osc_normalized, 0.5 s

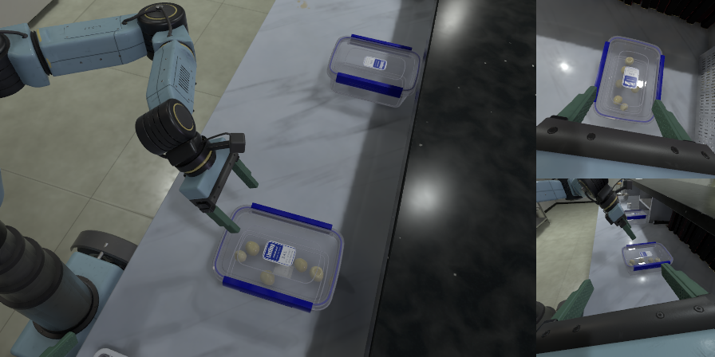R 464 -140 291, 13 91 -39, 98 -6 20, 110. L 534 182 209, 57 0 -82, 1 -100 1, 90. Camera 692 -174 879, -16 53 -83, 95 32 2

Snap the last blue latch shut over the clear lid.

done
